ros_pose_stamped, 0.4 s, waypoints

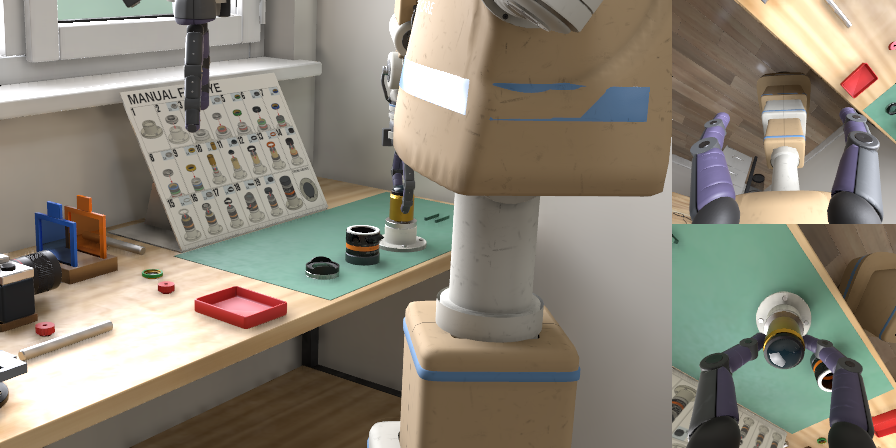R 29 -673 81, 0 1 -100, -10 99 1, 38, tips 0 -28 146, 0 27 146. L 347 -13 351, 0 0 -100, 0 -100 0, 126, tips 0 75 146, 0 -74 147. Base. Camera 260 1179 546, -6 -96 -26, -100 5 3
right_pose: {position: {x: 0.0291, y: -0.6730, z: 0.0814}, orientation: {x: 0.051, y: -0.999, z: -0.003, w: 0.002}}
right_gripper: {position: 0.0385}
right_thumb: {thumb_x: 0.0000, thumb_y: -0.0278, thumb_z: 0.1461}
right_index: {index_x: 0.0000, index_y: 0.0273, index_z: 0.1464}
left_pose: {position: {x: 0.3471, y: -0.0130, z: 0.3511}, orientation: {x: -1.000, y: 0.000, z: 0.001, w: 0.000}}
left_gripper: {position: 0.1261}
left_thumb: {thumb_x: 0.0000, thumb_y: 0.0746, thumb_z: 0.1460}
left_index: {index_x: 0.0000, index_y: -0.0740, index_z: 0.1466}
base: {forward: 0.0000, left: 0.0000, turn_left: 0.000}

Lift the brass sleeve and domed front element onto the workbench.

right_pose: {position: {x: 0.0288, y: -0.6728, z: 0.0817}, orientation: {x: 0.490, y: -0.872, z: -0.001, w: 0.003}}
right_gripper: {position: 0.0235}
right_thumb: {thumb_x: 0.0000, thumb_y: -0.0182, thumb_z: 0.1438}
right_index: {index_x: 0.0000, index_y: 0.0144, index_z: 0.1432}
